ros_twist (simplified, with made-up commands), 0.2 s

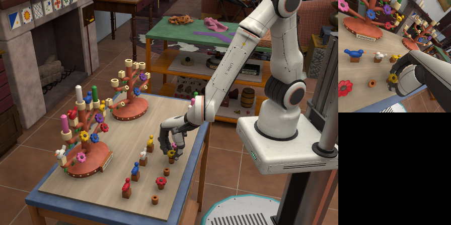R 481 10 66, 1 0 -100, 48 -88 0, 30, tips 21 40 176, 34 91 178, 9 93 178, -14 57 87, -30 57 79. Base. Camera 668 1028 879, -14 -84 -52, -99 15 3

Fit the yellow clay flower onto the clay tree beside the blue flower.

twist: {linear: {x: 0.015, y: -0.036, z: 0.180}, angular: {x: 0.02, y: -0.28, z: -0.17}}
gripper: {position: 0.015}
thumb: {thumb_x: 0.000, thumb_y: -0.005, thumb_z: 0.002}
index: {index_x: 0.003, index_y: 0.009, index_z: 0.005}
middle: {middle_x: 0.001, middle_y: 0.005, middle_z: 0.002}
ring: {ring_x: -0.002, ring_y: 0.005, ring_z: -0.013}
little: {little_x: -0.003, little_y: 0.005, little_z: -0.014}
cmd_vel: {linear: {x: 0.000, y: 0.000}, angular: {z: 0.00}}
